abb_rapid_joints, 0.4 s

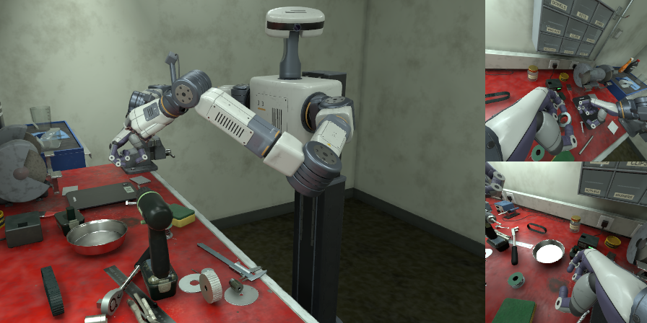R joints 89 55 -85 112 -107 52 -107, 566 -115 155, -4 52 -85, 100 3 -3, 17, tips 17 24 107, 17 70 108, 7 43 74, -10 41 65, -21 40 59. L joints 76 35 -49 94 -86 69 -122, 570 27 294, -32 -74 -59, -94 30 14, 15, tips 17 -25 107, 19 -63 109, 6 -45 63, -10 -43 56, -22 -42 51. Torso joints 695. Base. Camera 987 1014 526, -56 -77 -30, -81 59 -1
T_ROB_R: MoveAbsJ [89.1,54.7,-84.9,112.3,-107.1,52.0,-107.1], vmax, fine, tool0;
T_ROB_R: g_MoveTo 17.2;
T_ROB_R: Set_thumb [17.0,24.4,106.5];
T_ROB_R: Set_index [17.0,69.7,107.7];
T_ROB_R: Set_middle [6.6,43.4,73.9];
T_ROB_R: Set_ring [-9.7,40.9,65.1];
T_ROB_R: Set_little [-21.5,39.7,59.2];
T_ROB_L: MoveAbsJ [76.4,35.2,-48.9,93.6,-85.8,69.1,-122.3], vmax, fine, tool0;
T_ROB_L: g_MoveTo 14.5;
T_ROB_L: Set_thumb [17.4,-24.9,107.3];
T_ROB_L: Set_index [18.6,-63.5,109.1];
T_ROB_L: Set_middle [6.2,-45.4,62.8];
T_ROB_L: Set_ring [-10.3,-42.6,56.3];
T_ROB_L: Set_little [-22.2,-42.2,51.1];
Set_torso [694.9];
Set_base [0.0,0.0,0.0];

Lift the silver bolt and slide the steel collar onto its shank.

T_ROB_R: MoveAbsJ [88.9,60.1,-87.6,112.7,-103.2,53.1,-134.8], vmax, fine, tool0;
T_ROB_R: g_MoveTo 17.5;
T_ROB_R: Set_thumb [16.9,23.9,107.0];
T_ROB_R: Set_index [17.1,69.5,107.6];
T_ROB_R: Set_middle [6.6,43.5,74.1];
T_ROB_R: Set_ring [-9.8,40.7,65.1];
T_ROB_R: Set_little [-20.9,39.2,59.4];
T_ROB_L: MoveAbsJ [76.4,35.1,-48.9,93.6,-85.8,69.2,-122.3], vmax, fine, tool0;
T_ROB_L: g_MoveTo 0.0;
T_ROB_L: Set_thumb [16.6,-29.3,104.4];
T_ROB_L: Set_index [21.1,-48.7,100.4];
T_ROB_L: Set_middle [6.3,-45.5,62.8];
T_ROB_L: Set_ring [-10.4,-42.9,56.1];
T_ROB_L: Set_little [-21.6,-41.7,51.1];
